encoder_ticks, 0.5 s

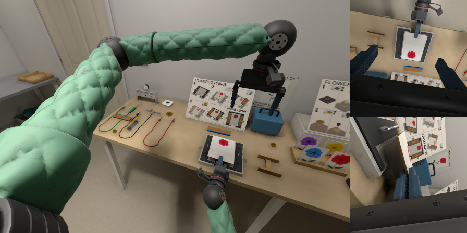R joints -2 3 -35 118 128 42 -40, 677 37 53, 100 6 -6, 6 -4 100, 3. L joints 102 29 -84 113 104 -97 85, 641 -14 394, 0 0 -100, 0 100 0, 110. Torso joints 708. Base. Head 25 35. Camera 141 39 663, 74 35 -58, 42 -91 0
2028,2086,1646,3391,3508,2525,1589,3,3204,2380,1092,3329,3227,947,3012,110,708,0,0,2048,2333,2447

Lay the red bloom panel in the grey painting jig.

2019,2078,1654,3366,3474,2510,1623,0,3204,2380,1092,3329,3227,947,3012,110,708,0,0,2048,2333,2447
